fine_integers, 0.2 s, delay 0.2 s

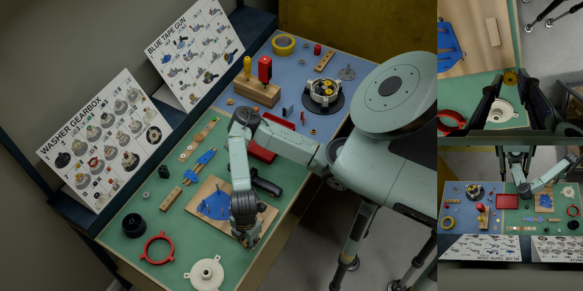R 377 357 78, 0 0 -100, -98 17 0, 30. Base. Camera 39 795 1343, 40 -45 -80, -82 -56 -10
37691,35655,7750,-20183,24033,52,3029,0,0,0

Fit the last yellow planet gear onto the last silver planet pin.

38971,27102,14382,-16842,26567,120,2076,-2,-6,1
